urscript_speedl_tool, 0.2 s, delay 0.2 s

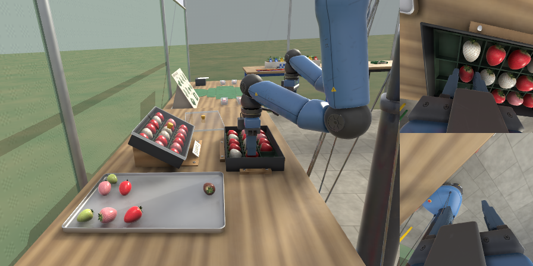R 432 331 1296, 0 100 0, 55 0 83, 71. L 161 378 866, 0 100 0, 7 0 100, 36. Base. Camera 421, -2 34 94, 100 5 0

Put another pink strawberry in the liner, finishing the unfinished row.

speedl(in_tool([0.000, 0.000, 0.000, 0.00, 0.00, 0.00]), a=5) # right
rq_move(64) # right
speedl(in_tool([0.102, -0.072, -0.050, -0.01, 0.00, 0.32]), a=5) # left
rq_move(157) # left
set_base([0.000, 0.000, 0.00])
